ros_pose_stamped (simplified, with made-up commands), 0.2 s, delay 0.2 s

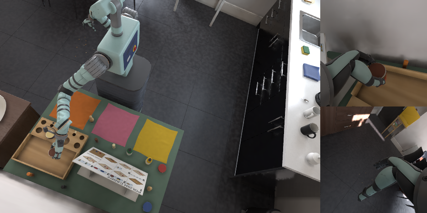R 379 -252 921, -15 0 -99, 99 0 -15, 81, tips 13 -10 103, 18 89 104, 3 90 105. L 88 732 964, 41 39 -82, 68 -73 0, 45, tips 13 -9 105, 18 -66 105, 4 -68 105. Base. Camera -362 821 2214, -2 -45 -89, -93 -32 19
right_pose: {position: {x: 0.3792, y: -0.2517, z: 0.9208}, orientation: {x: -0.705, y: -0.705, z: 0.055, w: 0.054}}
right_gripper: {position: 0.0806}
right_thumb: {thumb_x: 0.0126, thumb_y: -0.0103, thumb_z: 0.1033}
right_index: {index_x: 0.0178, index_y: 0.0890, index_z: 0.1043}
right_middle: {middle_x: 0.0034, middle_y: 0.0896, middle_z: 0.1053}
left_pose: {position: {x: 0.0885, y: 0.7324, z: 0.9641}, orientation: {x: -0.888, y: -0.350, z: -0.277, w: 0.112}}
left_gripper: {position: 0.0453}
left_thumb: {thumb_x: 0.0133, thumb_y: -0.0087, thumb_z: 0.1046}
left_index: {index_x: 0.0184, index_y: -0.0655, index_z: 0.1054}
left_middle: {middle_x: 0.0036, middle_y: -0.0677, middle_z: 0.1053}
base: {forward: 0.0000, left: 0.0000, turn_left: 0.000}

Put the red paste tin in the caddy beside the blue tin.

right_pose: {position: {x: 0.3790, y: -0.2519, z: 0.9214}, orientation: {x: -0.705, y: -0.705, z: 0.055, w: 0.054}}
left_pose: {position: {x: 0.0958, y: 0.6955, z: 0.9533}, orientation: {x: -0.919, y: -0.256, z: -0.287, w: 0.083}}
left_gripper: {position: 0.0308}
left_thumb: {thumb_x: 0.0149, thumb_y: -0.0347, thumb_z: 0.0996}
left_index: {index_x: 0.0175, index_y: -0.0492, index_z: 0.1022}
left_middle: {middle_x: 0.0041, middle_y: -0.0571, middle_z: 0.1031}
